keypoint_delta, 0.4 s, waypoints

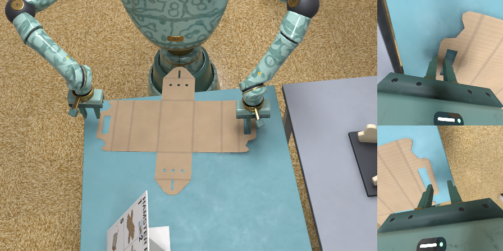R -388 1407 975, -1 100 1, -100 -1 5, 35. L 170 1444 943, 7 100 -1, -100 8 5, 16. Base. Camera 2285, -3 84 55, 100 4 0

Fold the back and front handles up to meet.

R513523497501500501501500500 L500500500507499500493501500 B500500500
